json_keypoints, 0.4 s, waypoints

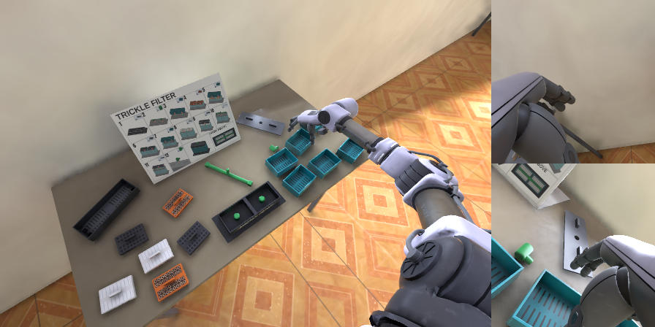R 457 -647 863, 0 1 -100, 100 1 0, 95, tips 15 -8 124, 26 102 125, 5 102 125, -11 40 66, -27 38 59. L 502 408 1070, 29 21 -93, -91 -25 -34, 96, tips 15 12 123, 26 -105 124, 5 -106 125, -16 -106 122, -40 -102 103. Base. Head -46 57. Camera 208 -50 1577, 38 -39 -84, -72 -70 0
{"right": {"points": [457.4, -647.8, 983.0, 400.0, -647.4, 863.0, 514.8, -645.7, 863.0], "thumb": [15.0, -8.0, 124.3], "index": [25.6, 102.0, 125.2], "middle": [5.0, 101.7, 125.1], "ring": [-11.3, 39.6, 65.9], "little": [-27.1, 37.7, 59.4]}, "left": {"points": [466.8, 382.8, 1182.0, 448.9, 393.6, 1050.4, 554.1, 422.9, 1089.7], "thumb": [15.0, 12.0, 123.1], "index": [25.9, -105.4, 124.4], "middle": [5.0, -106.2, 125.3], "ring": [-16.1, -106.3, 121.7], "little": [-39.7, -102.0, 103.2]}, "base": [0.0, 0.0, 0.000], "head": [-0.801, 1.000]}

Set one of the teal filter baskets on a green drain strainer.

{"right": {"points": [458.6, -656.1, 973.1, 401.4, -655.1, 852.9, 516.5, -655.4, 853.3], "thumb": [15.2, -8.5, 123.7], "index": [25.9, 101.9, 125.2], "middle": [5.0, 101.9, 125.1], "ring": [-11.5, 39.6, 66.0], "little": [-27.2, 37.9, 59.1]}, "left": {"points": [467.0, 383.3, 1182.1, 449.2, 394.1, 1050.5, 554.3, 423.4, 1089.8]}, "base": [0.1, 0.2, 0.000]}
